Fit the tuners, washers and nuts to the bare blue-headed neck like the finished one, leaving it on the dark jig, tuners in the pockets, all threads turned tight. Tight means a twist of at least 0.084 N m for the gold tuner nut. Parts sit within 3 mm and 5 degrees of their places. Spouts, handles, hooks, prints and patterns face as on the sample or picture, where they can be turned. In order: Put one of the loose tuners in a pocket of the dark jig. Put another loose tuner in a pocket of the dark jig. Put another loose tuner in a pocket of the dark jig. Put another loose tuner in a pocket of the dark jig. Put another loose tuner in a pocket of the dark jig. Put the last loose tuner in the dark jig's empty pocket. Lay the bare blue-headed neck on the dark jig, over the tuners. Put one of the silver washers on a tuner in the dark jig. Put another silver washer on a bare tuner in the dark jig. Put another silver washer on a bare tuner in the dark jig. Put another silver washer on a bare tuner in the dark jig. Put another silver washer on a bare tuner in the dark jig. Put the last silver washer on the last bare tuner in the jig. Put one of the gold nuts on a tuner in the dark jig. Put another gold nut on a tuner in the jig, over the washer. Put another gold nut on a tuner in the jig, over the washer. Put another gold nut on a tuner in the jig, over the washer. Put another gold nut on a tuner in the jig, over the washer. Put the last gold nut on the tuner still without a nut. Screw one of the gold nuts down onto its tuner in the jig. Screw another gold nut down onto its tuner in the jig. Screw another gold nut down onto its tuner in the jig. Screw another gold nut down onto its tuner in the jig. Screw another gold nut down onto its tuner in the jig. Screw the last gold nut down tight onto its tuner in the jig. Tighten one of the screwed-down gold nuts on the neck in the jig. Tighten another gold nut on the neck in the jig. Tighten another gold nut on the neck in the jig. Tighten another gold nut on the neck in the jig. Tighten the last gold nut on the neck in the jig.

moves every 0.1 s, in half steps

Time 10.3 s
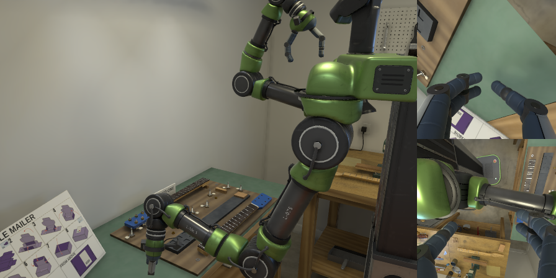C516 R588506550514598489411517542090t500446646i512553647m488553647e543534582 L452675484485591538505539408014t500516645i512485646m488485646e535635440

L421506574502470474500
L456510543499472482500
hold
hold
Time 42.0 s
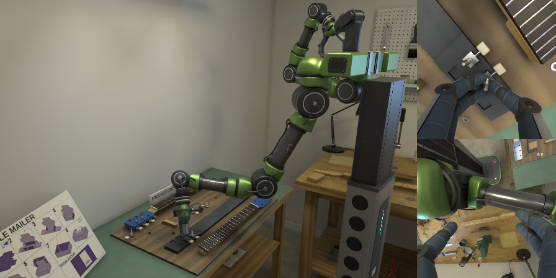C516 R657506671510598485428517567090t500446646i512553647m488553647e623534716 L478689549503600509519508402000t500509645i512492647m488496645e559634558

L501502498
hold
hold
hold
hold
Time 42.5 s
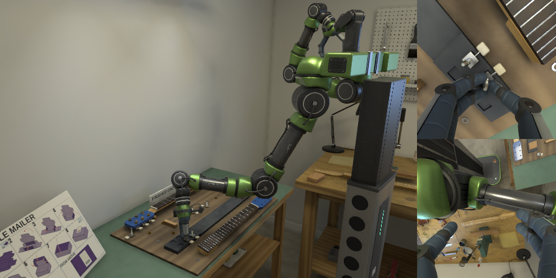C516 R657506671510598485428517567090t500446646i512553647m488553647e623534716 L478690549503600509519508402000t500509645i512492647m488496645e559634558

Lt500498499i500503499
Lt500501500i500501500
Lt500502500i500499500m500498500
Lt500503500i500497500m500497500
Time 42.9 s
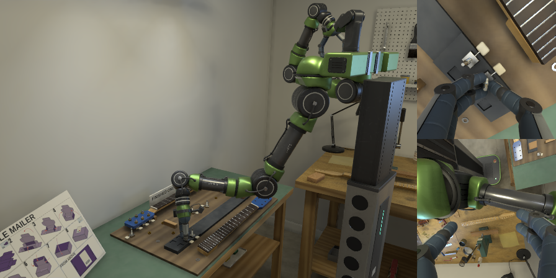C516 R657506671510598485428517567090t500446646i512553647m488553647e623534716 L478690549503600509519508402000t500510645i512491647m488495645e559634558

Lt500504500i500496499m500495500
Lt500505500i500495499m500494500
Lt500506501i500497500m500495501
Lt500505501m500496501
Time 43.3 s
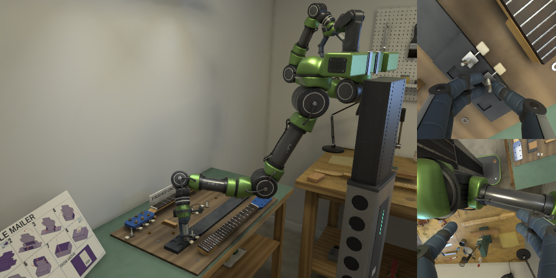C516 R657506671510598485428517567090t500446646i512553647m488553647e623534716 L478690549503600509519508402010t500515645i512486647m488489645e559634558

L503492500t500504501m500497501
L503482500t500501500m500498501
L502468501t500499500
L502460501
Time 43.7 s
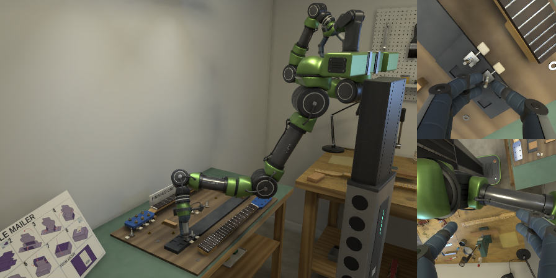C516 R657506671510598485428517567090t500446646i512553647m488553647e623534716 L478687549503600509519508402013t500516646i512486647m488487646e559634558

L502446507500504500500i500499500m500498500
L503432520500510500500
L503430554500522503500
L506446604500536503500
